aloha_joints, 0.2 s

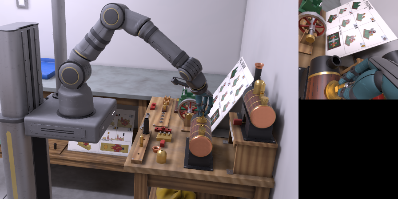R joints -1 29 -11 96 54 47 -93, 542 30 159, 0 0 -100, 64 77 0, 4, tips 12 30 105, 20 45 106, 5 46 105. Torso joints 583. Base. Camera 505 -1173 636, -13 93 -34, 99 15 4
[-0.022, 0.509, -0.200, 1.683, 0.938, 0.818, -1.630, 0.04, 0.012, 0.030, 0.105, 0.020, 0.045, 0.106, 0.005, 0.046, 0.105, 0.583, 0.000, 0.000, 0.000]

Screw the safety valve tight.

[-0.242, 0.377, -0.320, 1.896, 0.903, 0.398, -1.089, 0.00, 0.015, 0.049, 0.098, 0.018, 0.036, 0.102, 0.005, 0.040, 0.102, 0.583, 0.000, 0.000, 0.000]
